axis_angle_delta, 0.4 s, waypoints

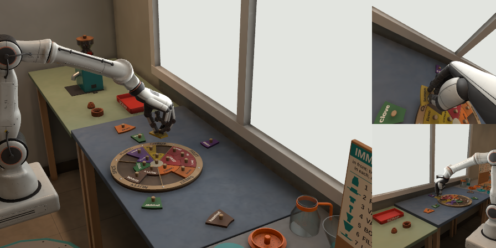R 627 -76 860, 1 2 -100, 92 -39 0, 3, tips 21 53 176, 34 77 178, 8 78 177, -14 60 82, -31 58 75. Base. Camera -122 -1614 1696, 44 78 -43, 87 -50 -1

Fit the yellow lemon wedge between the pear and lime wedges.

position: -0.7 -2.3 -0.4; rotation: -0.05 0.03 -1.00 17.4; gripper: 0.0; thumb: 0.1 0.5 -0.1; index: 0.0 -0.3 -0.1; middle: 0.0 -0.1 -0.1; ring: 0.0 0.0 -0.1; little: 0.1 0.0 0.0
base: 0.0 0.0 0.0
